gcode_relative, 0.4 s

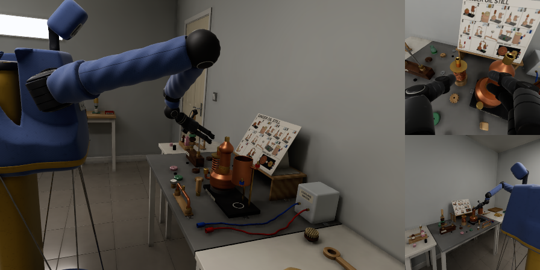R 765 -15 304, 79 24 -57, 29 -96 0, 68, tips 0 -48 177, 15 43 178, -15 43 178. Base. Camera 253 -1334 656, 34 91 -23, 94 -34 7

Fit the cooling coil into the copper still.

G91 G1 X41.0 Y62.8 Z-34.4 A-1.3 B3.6 C5.7 S51.6
M100 (thumb) 0.0 3.2 0.1
M100 (index) 0.0 -1.8 0.1
M100 (middle) 0.0 -1.7 0.1
